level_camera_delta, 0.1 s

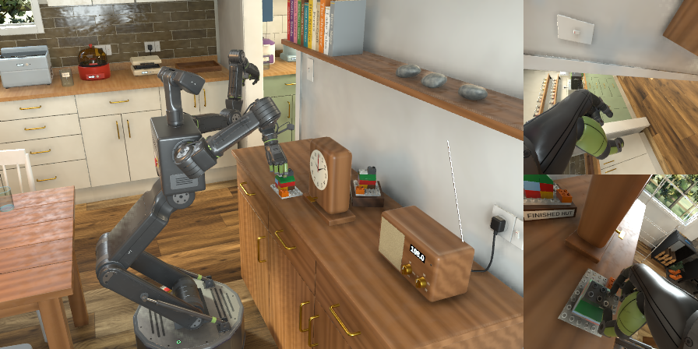R 69 821 1794, 8 99 9, 31 6 -95, 17, tips 16 22 107, 18 64 108, 6 44 65, -10 42 57, -22 41 52. L -76 586 2435, -26 79 55, -91 -1 -42, 26, tips 15 -18 124, 15 -75 126, 7 -43 74, -10 -40 66, -22 -39 59. Base. Camera 888, -1 41 91, 100 2 0

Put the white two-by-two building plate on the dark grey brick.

R500503500500500500485t500502499i500496498m500500501r500500500l501499500 L500500500500500500499t500500500i500500500m500500500r500500500l500500500 B500500500
